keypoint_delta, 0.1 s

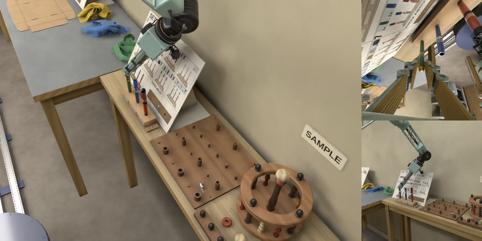R -187 715 990, -58 77 27, -49 -6 -87, 23. Camera 869, 0 71 71, 100 0 0

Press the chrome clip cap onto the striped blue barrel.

R507488493505503503497499498
